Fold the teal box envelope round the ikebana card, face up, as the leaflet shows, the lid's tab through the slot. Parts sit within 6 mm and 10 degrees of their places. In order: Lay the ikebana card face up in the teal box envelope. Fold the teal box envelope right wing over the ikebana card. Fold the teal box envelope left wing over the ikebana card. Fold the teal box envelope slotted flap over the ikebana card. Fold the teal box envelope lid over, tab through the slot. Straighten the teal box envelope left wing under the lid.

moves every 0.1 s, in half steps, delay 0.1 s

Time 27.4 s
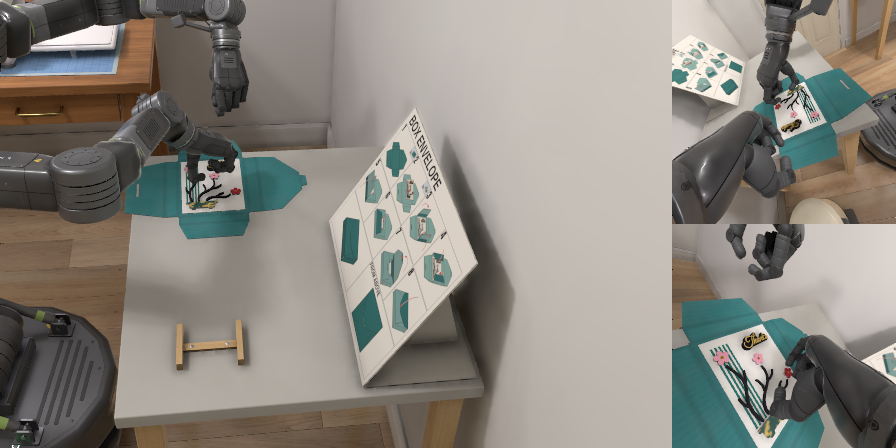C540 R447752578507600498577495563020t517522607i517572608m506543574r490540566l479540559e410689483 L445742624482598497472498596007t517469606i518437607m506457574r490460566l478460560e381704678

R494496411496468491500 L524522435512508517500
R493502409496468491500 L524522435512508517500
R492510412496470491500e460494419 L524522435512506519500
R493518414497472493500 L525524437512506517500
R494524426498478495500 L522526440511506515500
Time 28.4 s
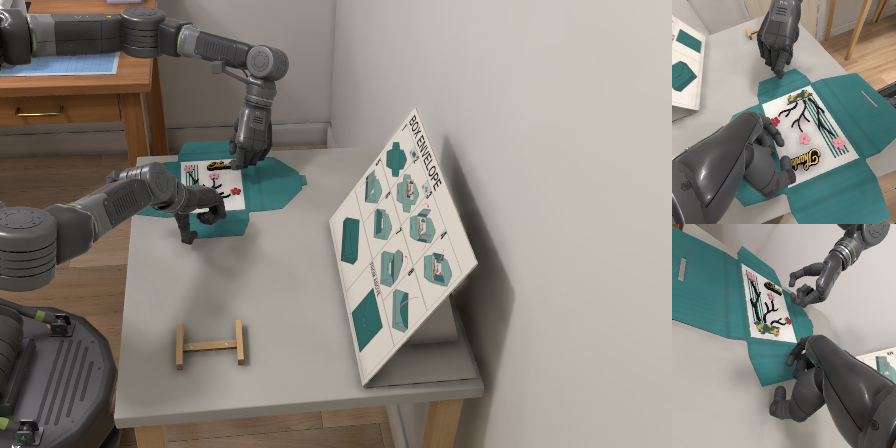C540 R445760546519598499548492587020t517522607i517572608m506543574r490540566l479539560e397692456 L455756598460590514485478596007t517469606i518437607m506457574r490460566l478460560e403707646

R498510501 L499528494
L497516499
Rt500499500 L498510501
L498510501e503498497
Le503496497
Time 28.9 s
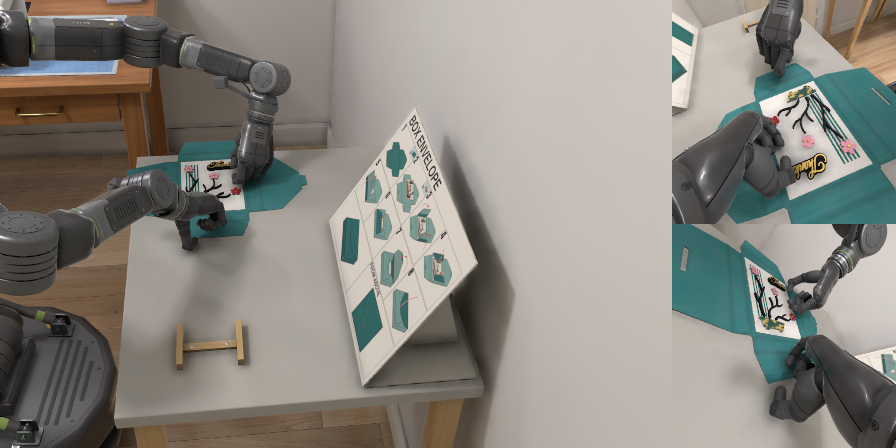C540 R445762546519598499548492587020t517522606i517572608m506543574r490540566l479539560e397692456 L455761596460590514484478596007t517469606i518438607m506457574r490460566l478460560e404709645

Li500499501
R498500501
Rt500499501
Li499498502
R497500503
R497498508
R499498512
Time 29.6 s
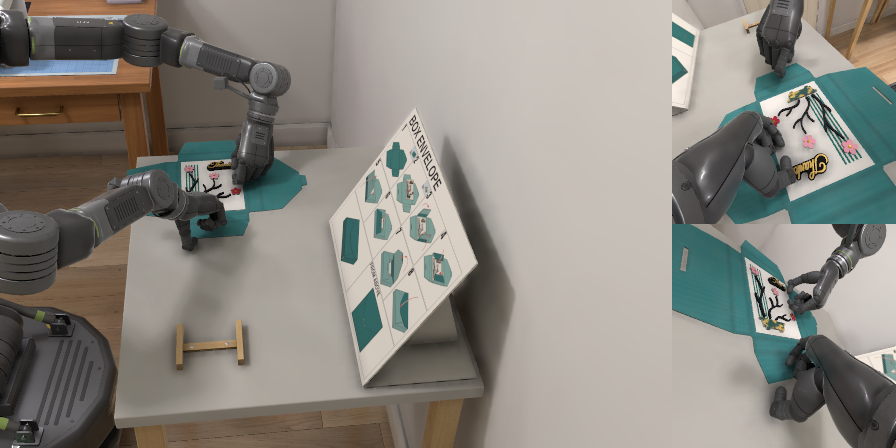C540 R445762546519598499548492587021t516522606i517571608m506543574r490540566l479539560e398692457 L455761596460591514484478596006t517469606i518438607m506457574r490460566l478460560e404709645

R497498514t501500501
R498498510 Li499497502
R496494506
R497490503
R499488503
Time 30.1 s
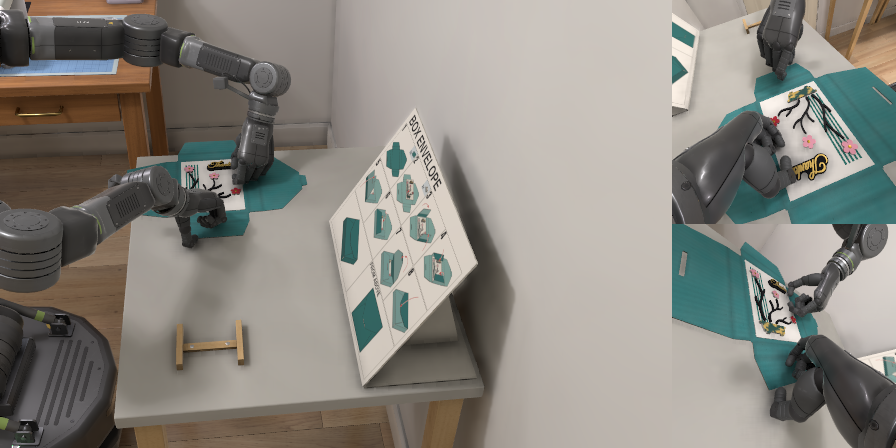C540 R445762548519598498548492587021t516521607i517571608m506543574r490540566l479539560e398692458 L455761596460591514484479596006t517469606i518438608m506457574r490460566l478460560e404709645

R499488498t502501500
R500494491 Li499497501
R501500488t502501499
R500510491t500501499 Li499496501
R499510498t499500499
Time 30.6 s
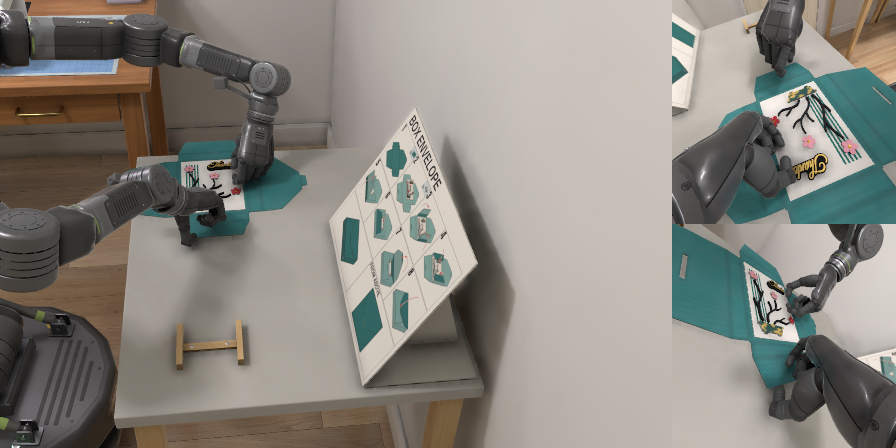C540 R445761547519598499548492587021t518522607i517571608m506543574r490540566l479539560e398692456 L455761596460591514484479596007t517469606i518438608m506457574r490460566l478460560e403709645

R498506505
R498500510 Li498497502
R497498512
R497496508
R498492505
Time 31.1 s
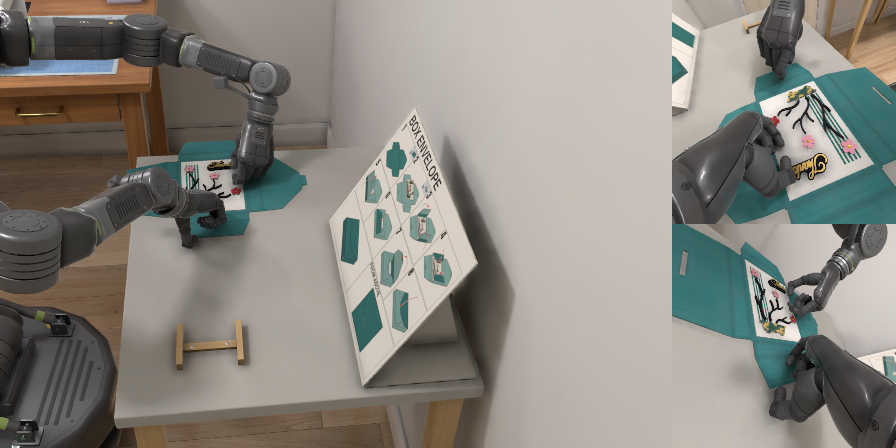C540 R445762548519598499548492587021t517522606i517571608m506543574r490540566l479539560e399693458 L455761596460591514484479596007t517469606i518438608m506457574r490460566l478460560e403709645

R499484503
R498474505
R498468510 Li498496502
R497464514
R497462519t501501500
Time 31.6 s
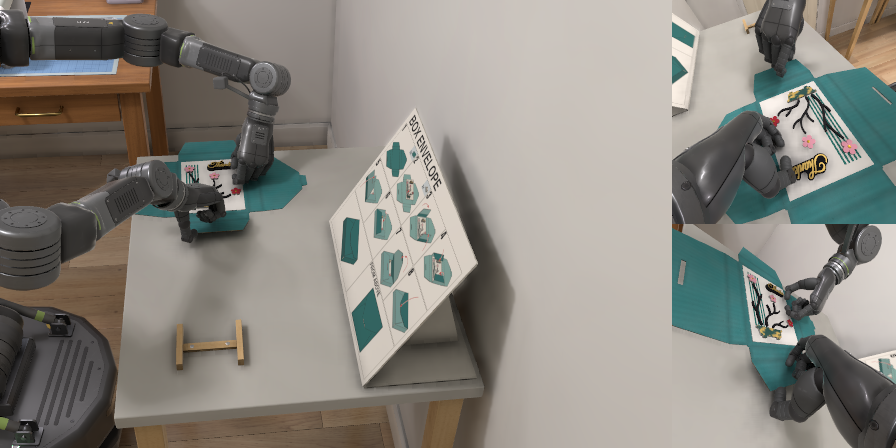C540 R445758549519598499548492587021t516521607i517571608m506543574r490540566l479539560e399690458 L455761596460591514484478596007t517469606i518438608m506457574r490460566l478460560e404709645

R495462524
R495464528
R492468532e512478523
R494472536e515478529
R494478540t502502500 Li498496501
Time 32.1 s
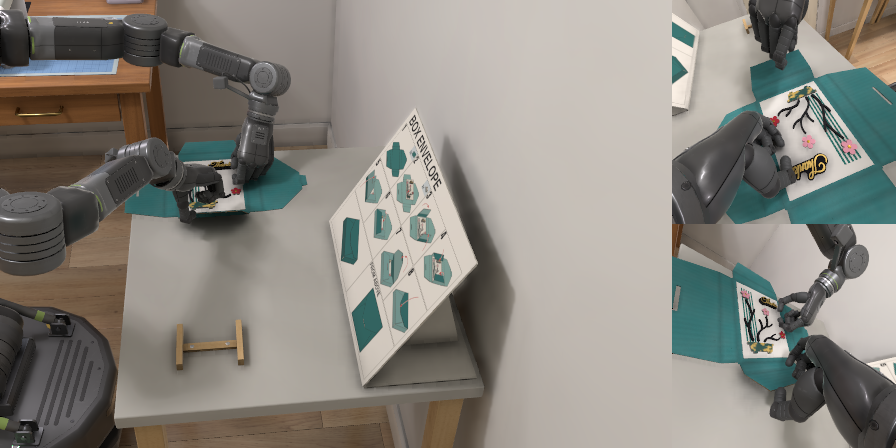C540 R444750555519598499548492587021t516521607i517571608m506543574r490540566l479539560e401685462 L455761596460591514484478596007t517469606i518438608m506457574r490460566l478460560e404709645

R494484540t502502500
R494488540
R494494531
R495498519
R497502508
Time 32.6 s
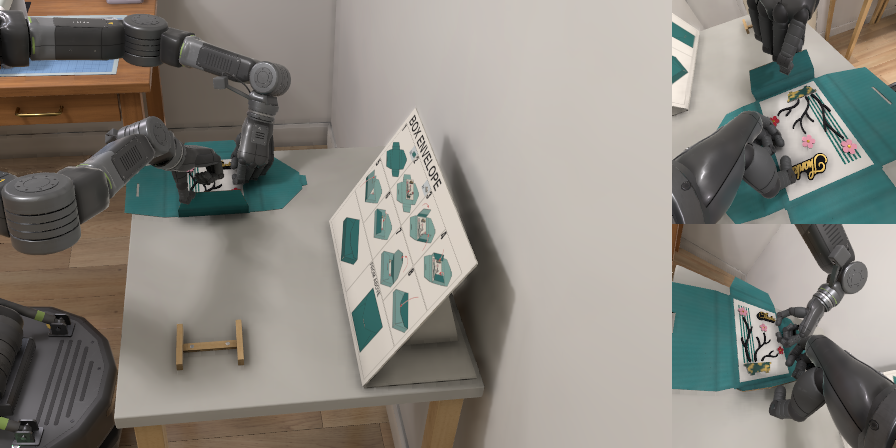C540 R443747563519598499548492587020t517523606i517571608m506543574r490540566l479539560e404684468 L455761596460591514484479596007t517469606i518437608m506457574r490460566l478460560e404709645

hold
Rt500499500
hold
hold
hold
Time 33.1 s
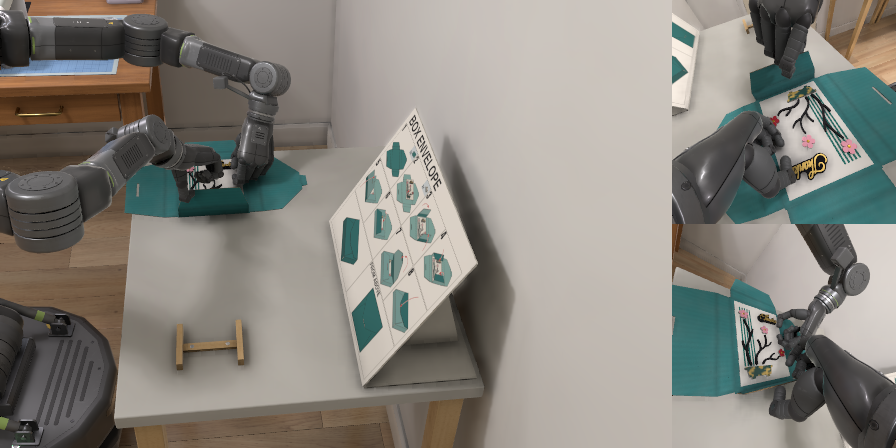C540 R443747564519598499548492587020t517522606i517571608m506543574r490540566l479539560e404684468 L455761596460591514484479596007t517469606i518437608m506457574r490460566l478460560e404709645

Rt499500500
R498500501
hold
hold
Li499496502
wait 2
R499498498502500504500i500495500
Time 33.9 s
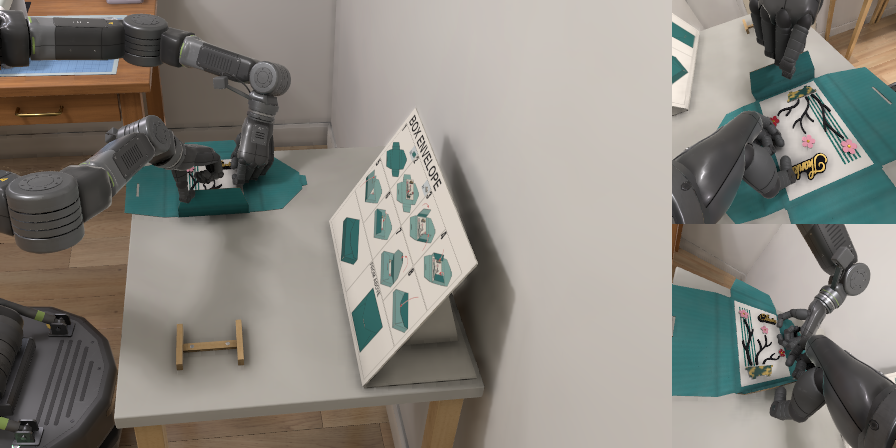C540 R443747564519598499548492587020t516522606i517571608m506543574r490540566l479539560e404684468 L455761596460591514484479596007t517469606i518437608m506457574r490460566l478460560e404709645

R499500498501500506500
R498500496501500508500i501495500
R496500495500500509500i501495500
R495500493500500509500i501495500
R496502495500500509500i500495500 Li498497502
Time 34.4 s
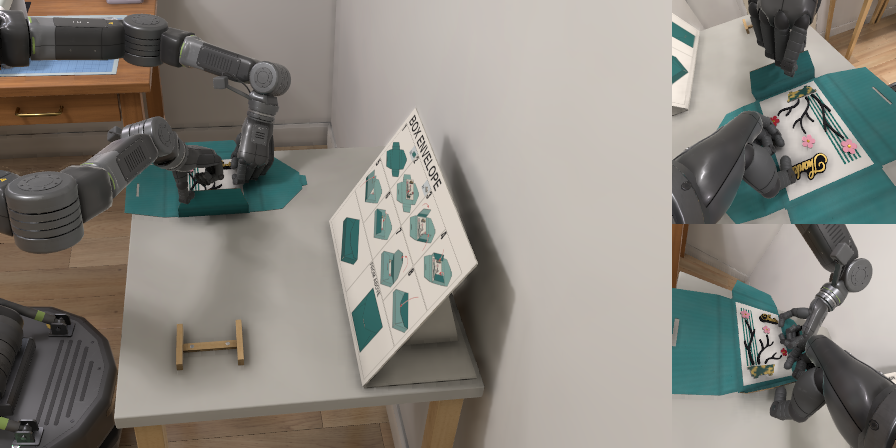C540 R442748563513599499548494587017t516522606i518564608m506543574r490540566l479539560e404684468 L455761596460591514484479596007t517469606i518437608m506457574r490460566l478460560e404709645

R496502495501500508500i500495500
R496500495501500508500i501495500
R495498493501500508500i501495500
R496498495500500509500i501495500
R496500495500500509500i500495500
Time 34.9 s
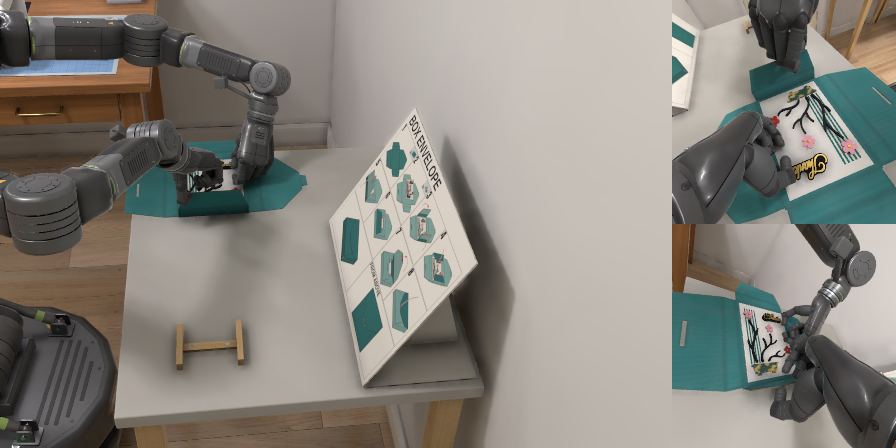C540 R441748562506600500549497587013t516522607i519556608m506543574r490540566l479539560e403684467 L455761596460591514484479596007t517469606i518438608m506457574r490460566l478460560e404709645

R495500498500500509500i500495500
R490500498501500508500t501504499i500497498m500500499r500500499l500500499
R489498500499500507500t501510497i501494494m500500497r500500497l501500498
R492498506493498503500t502515495i503490491m500500497l501500497
R495498513484498498500t502513495i502490493m500500497r500500497
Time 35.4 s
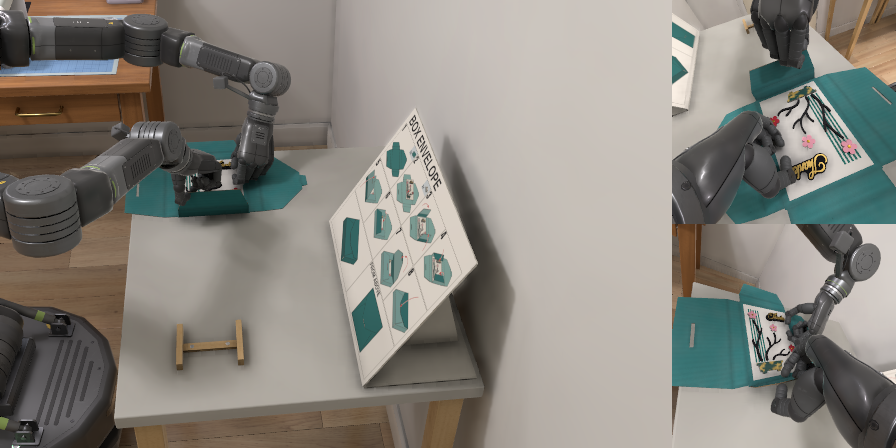C540 R439749562500600498548501588001t517530605i520548604m507543571r490540564l479539558e404684468 L455761596460591514484478596007t517469606i518438608m506457574r490460566l478460560e404709645

R495500519474500496500t502513495i502489495m500500497r500500497l501500497
R497502523469502494500t503513494i503487494m500500497r500500497
R497506523464502494500i503486492m500500497r500500497l501501498
R497508523464502494500m500500497r500500497l500500498e517462584
R496510521464500494500t503512491i503486490m500500497l500500498
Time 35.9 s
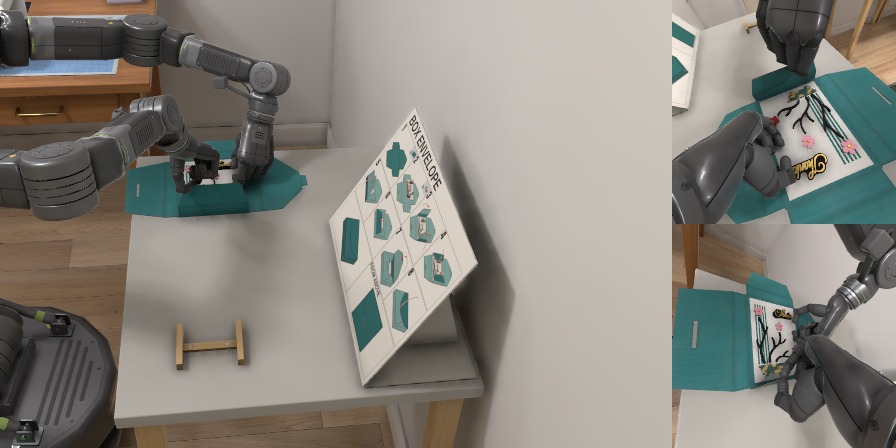C540 R438748566504597475549520585000t516533608i520549607m507544567r490540560l479540554e408677483 L455761596460591514484479596007t517469606i518438608m506457574r490460566l478460560e404709645

R497512519467500495500
R501510502474500496500m500501497r500501498l500501498 Li499496501
R503508486483502496500
R504512474488502497500
R503520472488502497500i503487490m500501499r499501499l500501499
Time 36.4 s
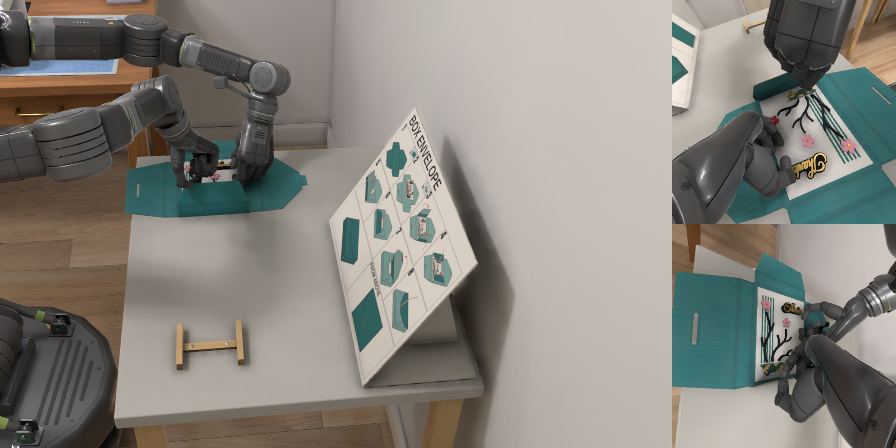C540 R438749566507590457549534580000t515533607i520548606m507545563r491541557l479540552e409672494 L455761597460591514484479596007t517469606i518437608m506457574r490460566l478460560e404709645

R503530477487500499500 Li499498501
R502534479488500499500t505511492i502489494r499502499
R501530487
R499512494497502499500 Li499498502
Rt507512490i503488492l500501500
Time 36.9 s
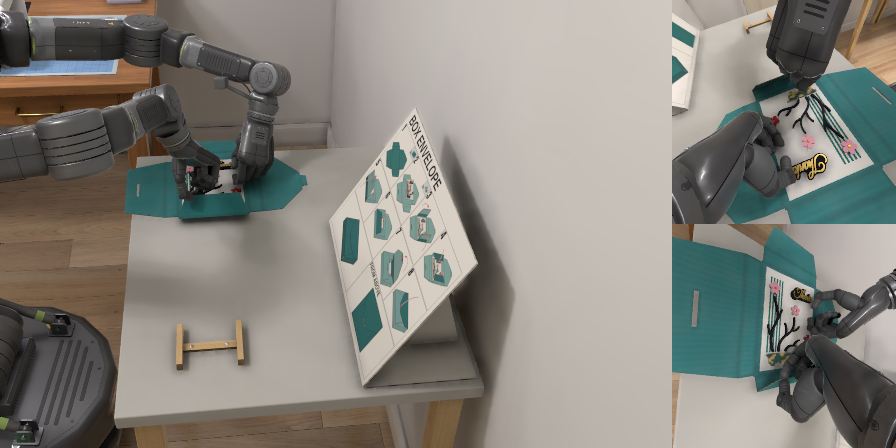C540 R439754562508587450550540577000t513533608i520547606m507545563r490542556l478541551e410674495 L455761596460591514484479596007t517469606i518438607m506457574r490460566l478460560e404709645

hold
hold
hold
R503498501506500499500t504507496i501494496
R506496504512500501500t500500499i500499500
R509496505512500501500t500499500i500501500
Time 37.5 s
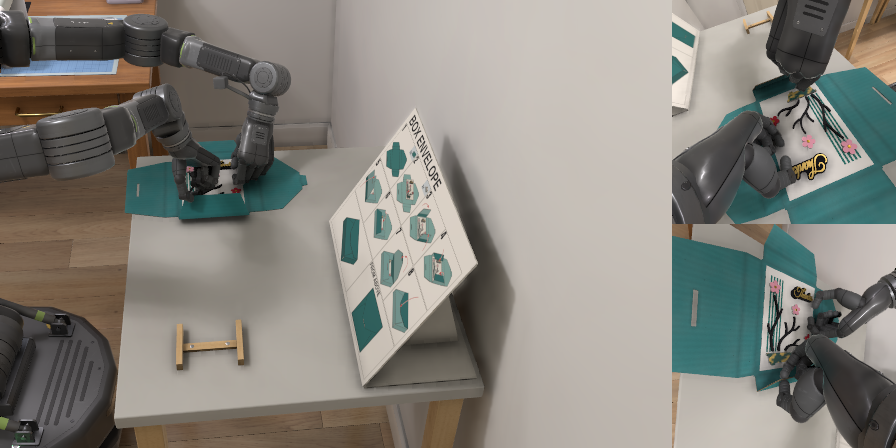C540 R439753563507587452550539578000t513533608i520547606m507545562r490543556l478542551e410674494 L455761596460591514484479596007t517469606i518438608m506457574r490460566l478460560e404709645

R508500508t500498500i499502501
R504508514t500498500i499503501
R500516520t500497500i499503501
R500518524t502493499i498513501m500499504r500500503l501498502
R500516526t503487498i498520500r500499504l500499503
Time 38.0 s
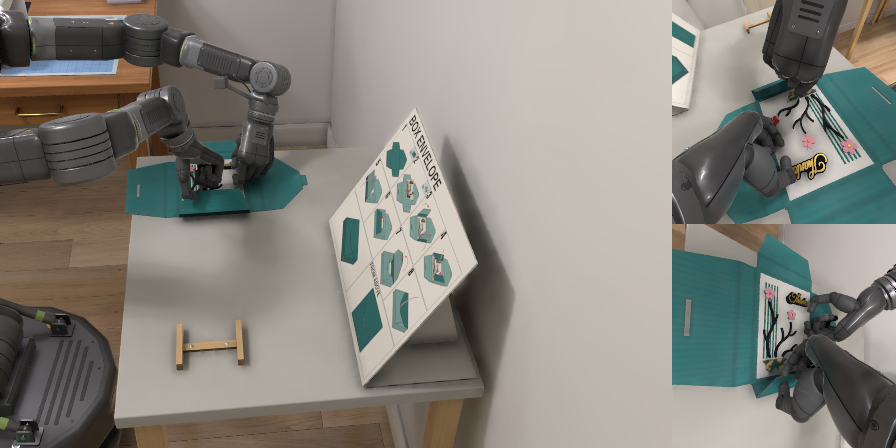C540 R440755566507589455549536579004t513529608i519551607m507545563r490543556l478542551e410676497 L455761596460591514484479596007t517469606i518437608m506457574r490460566l478460560e404709646

R499512522t503484499i497525499m500499508r500498507l501498506
R499508518t502485500i498515500l500499504
R498506516t502488499i499505500m499500506r500501503
R500504515r500500502l500500502
R500504509m500500503r500500502
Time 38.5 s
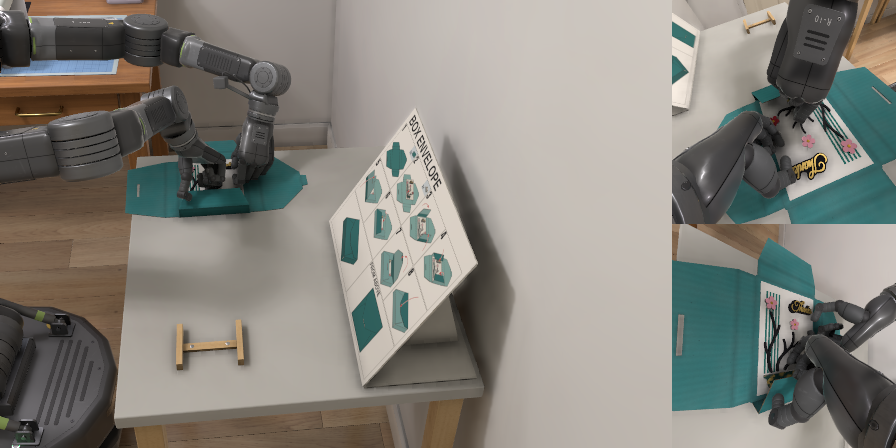C540 R441758571507589455550536579034t516510608i516575607m506544572r490541563l478540557e411678501 L455761596460591514484479596007t517469606i518437608m506457574r490460566l478460560e404709646

R499506503t501499498
R498508496t501500498l501500501
R498510495t500501498i500500501r500499501 Li499498501
Rt500501498l501500501
R497508493t500502498
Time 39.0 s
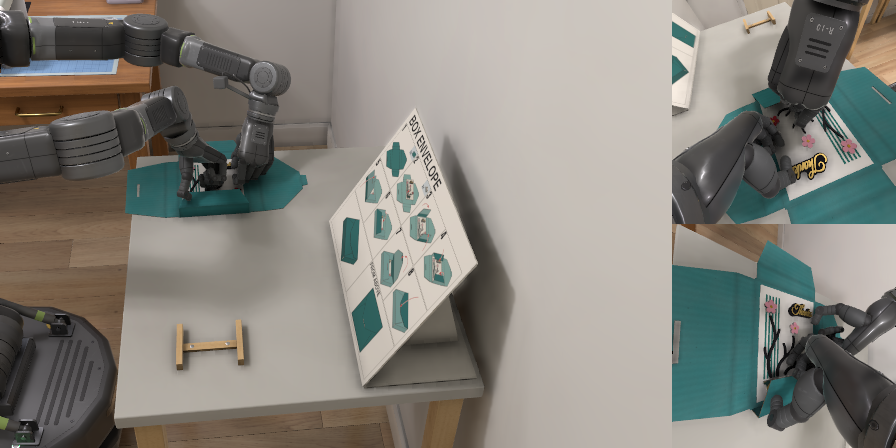C540 R441758572507589456550535579033t517511608i516574607m506544574r490540566l479539559e411679502 L455761596460591514484479596007t517469606i518437608m506457574r490460566l478460560e404709645

Ri500501501
Rt500501498
Rt499501498
Rt499500499
L498498501t500506502i498492501
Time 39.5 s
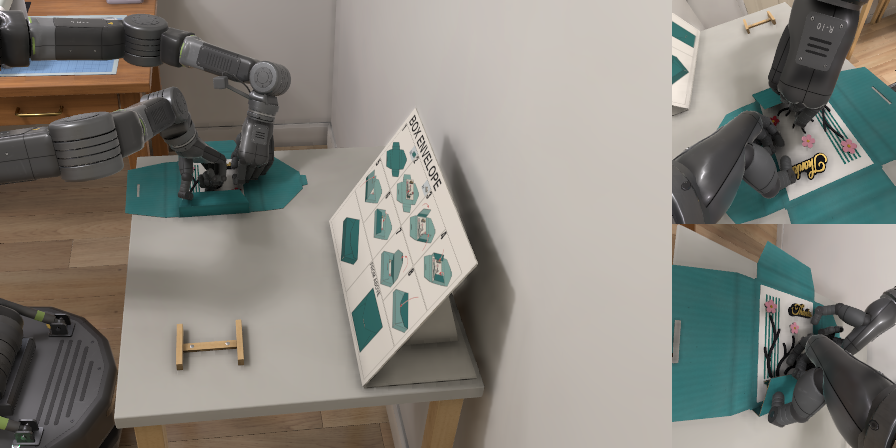C540 R441758572508590456550534580029t516515607i516574607m506544574r490540566l479539559e411679501 L455761596460591513484479596007t517469606i518437608m506457574r490460566l478460560e404709645

L500486500t499509502i497486500
R498508495i500501501 L495476513i497485499
L483468536t499505500i498491499
L474470560495500498500t500502499i500501500
Rt499499500i500501502 L474478566481500497500i501505500
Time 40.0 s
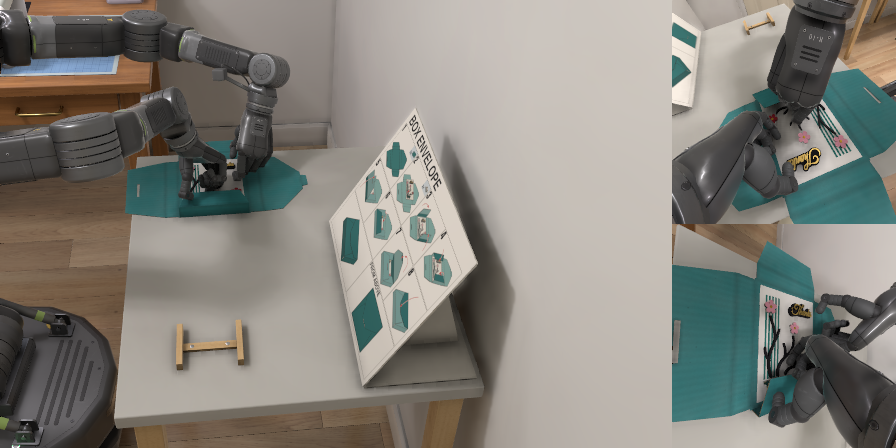C540 R441758572508590457550534580029t516515607i516574607m506544574r490540566l479539559e411679501 L453756602460591514484479596024t517478607i516423608m506457574r490460566l478460560e401707652

L482486563470500496500t500500499
L487492560463500495500i500503500e461520556
L488496558460500494500e463522549
Rt500501500 L489498555458500494500
Ri500501500 L489500555458500494500
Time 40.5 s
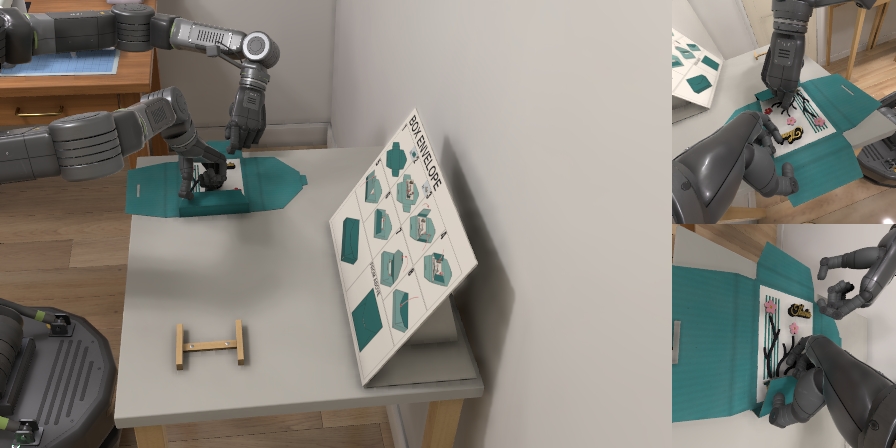C540 R441758572508590456550534580030t515514607i516574608m506544574r490540566l479539559e411679501 L450755616465593487484508598021t516478606i517428608m506457574r490460566l478460560e392712665

L489502555458500494500
L490510548465500496500
L492524536477500497500
L494528522
Rt501500501
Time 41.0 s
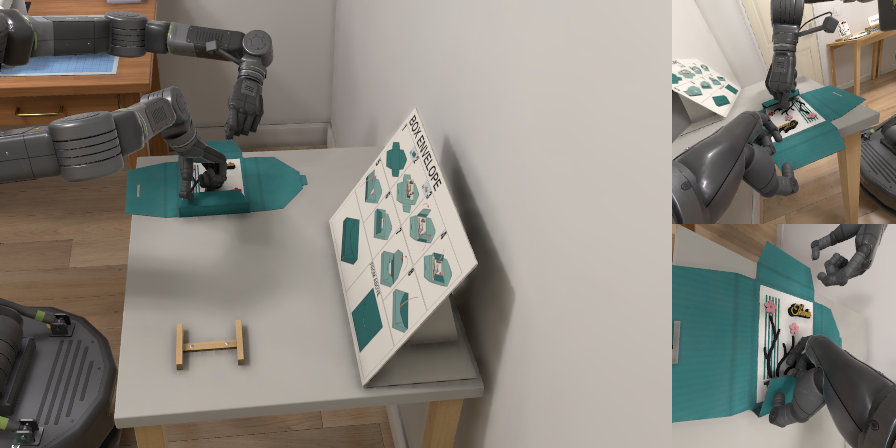C540 R441758572508590456550534580029t515515607i516574608m506544574r490540566l479539559e411679501 L448758626468588464485532593021t516478606i517428608m506457574r490460566l478460560e387719668

L498502501500500500500
Ri500502501 L499498498
hold
hold
L499508498
L498516496
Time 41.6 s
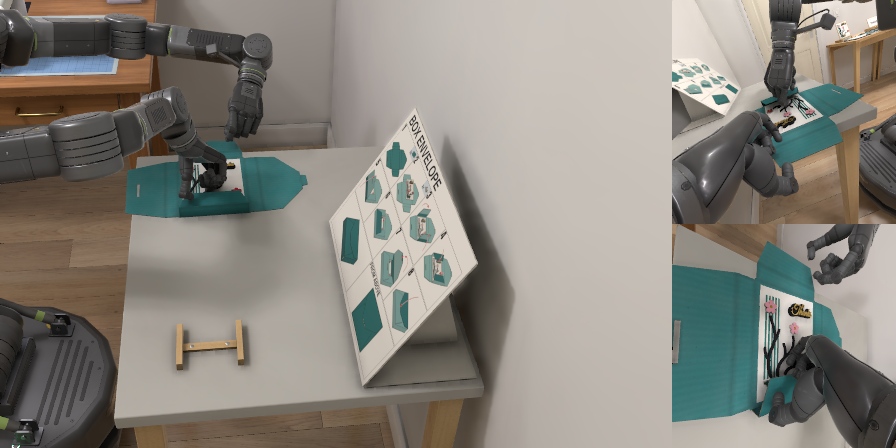C540 R441758572508590456550535580029t516515608i516574608m506544574r490540566l479539559e411679501 L448759626468588464484532593021t516478606i517428608m506457574r490460566l478460560e387719668

L500524496
L499522494
L502514484
L504504474
L503488472
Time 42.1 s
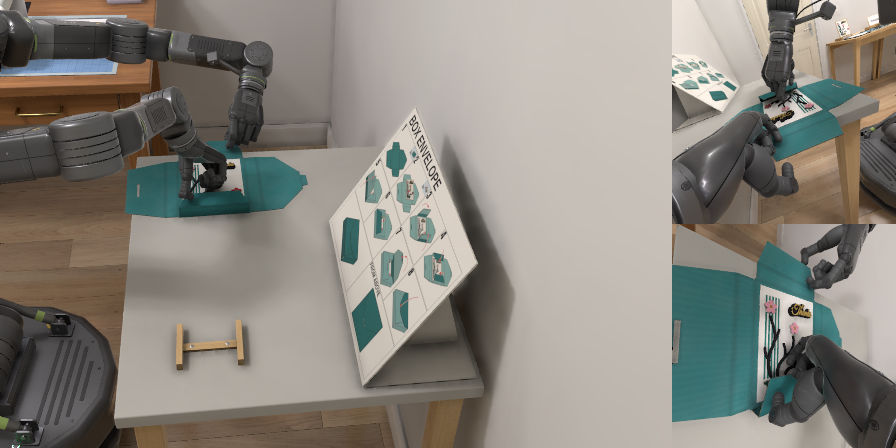C540 R441758572508590456550534580029t516515608i516574608m506544574r490540566l479539559e411679501 L448764624468588464484532593021t516478606i517428608m506457574r490460566l478460560e388721666

L502476479
L501468487502500499500e504482505
Rt500499500 L500466489504500500500
L500468491507500501500
L500468489507500501500
